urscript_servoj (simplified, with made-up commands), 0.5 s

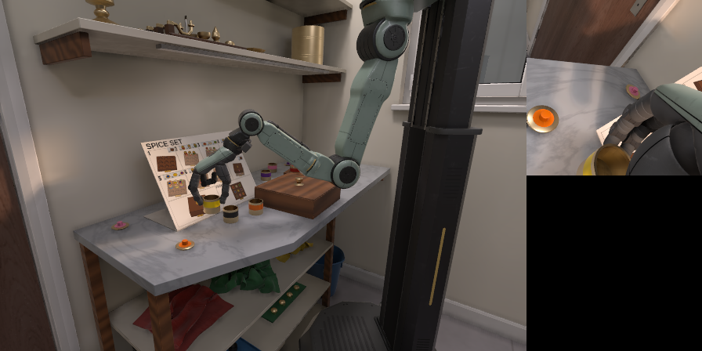R joints -15 9 116 -5 -88 7, 591 137 102, 0 1 -100, 99 10 1, 44, tips 20 24 148, 31 87 149, 9 87 150, -13 49 73. Torso joints 665. Base. Camera 383 941 402, 6 -96 -27, -100 -6 0
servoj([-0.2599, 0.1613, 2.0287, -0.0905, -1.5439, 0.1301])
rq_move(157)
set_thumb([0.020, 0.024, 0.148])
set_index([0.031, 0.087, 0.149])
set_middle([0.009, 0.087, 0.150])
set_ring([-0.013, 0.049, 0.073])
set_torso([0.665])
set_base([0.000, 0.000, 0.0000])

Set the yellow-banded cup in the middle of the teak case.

servoj([-0.0618, 0.0341, 2.3066, -0.1154, -1.7077, 0.1353])
rq_move(190)
set_thumb([0.021, 0.034, 0.147])
set_index([0.030, 0.081, 0.149])
set_middle([0.008, 0.081, 0.148])
set_ring([-0.013, 0.050, 0.069])
set_base([0.000, 0.000, 0.0003])
